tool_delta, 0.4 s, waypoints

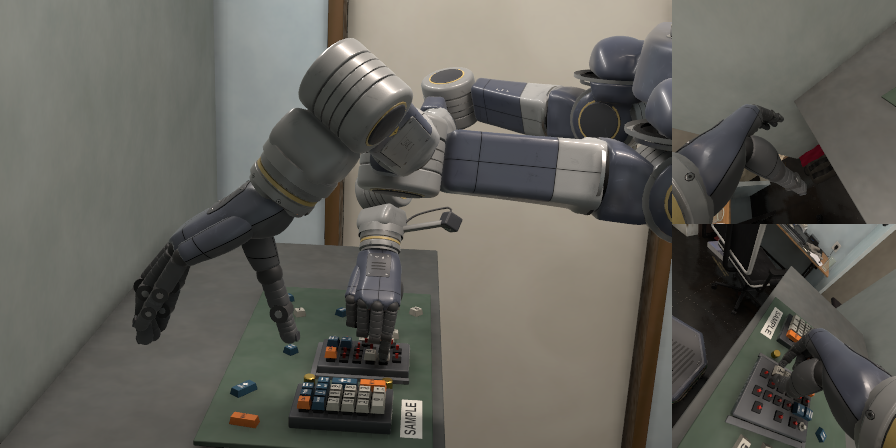R 80 556 1188, 0 100 0, -12 0 -99, 4, tips 15 33 124, 15 60 126, 6 44 72, -10 40 64, -21 39 58. L -93 320 724, 0 100 0, 99 0 -12, 96, tips 15 12 123, 21 -106 124, 4 -106 125, -13 -107 122, -28 -104 102. Base. Camera 607, 1 30 95, 100 -2 0

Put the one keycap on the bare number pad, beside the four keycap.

R497502492500500501507t500494500i499505500m500500500r500500500l500500500 L500500500500500500500 B500500500
